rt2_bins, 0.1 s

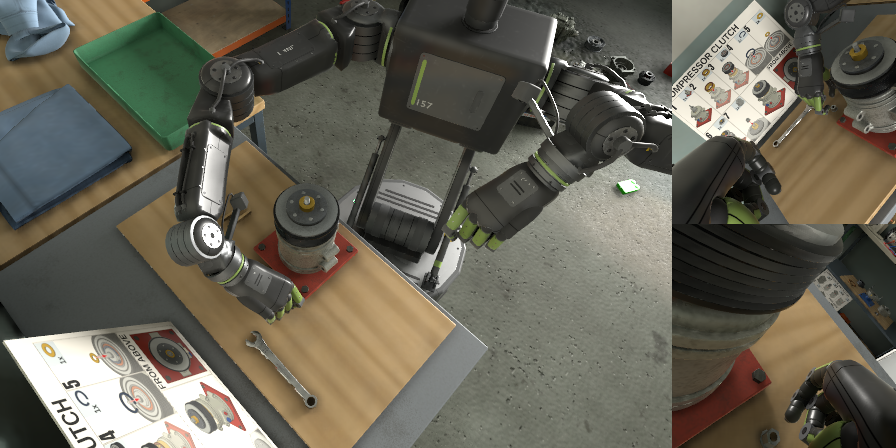R 576 -174 33, -1 0 -100, -4 100 0, 14, tips 17 27 106, 17 67 107, 6 43 74, -10 40 66, -22 39 60. L 424 94 245, 0 -1 -100, -77 64 -1, 21, tips 16 -22 106, 17 -72 108, 6 -44 74, -10 -40 66, -21 -39 59. Camera 811 -13 799, -49 -13 -86, -37 93 7

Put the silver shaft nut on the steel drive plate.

0 128 128 128 128 128 128 219 128 128 128 128 128 128 128 128 128 128 128 128 128 128 128 128 128 128 128 128 128 198 128 128 128 128 128 128 128 128 128 128 128 128 128 128 128
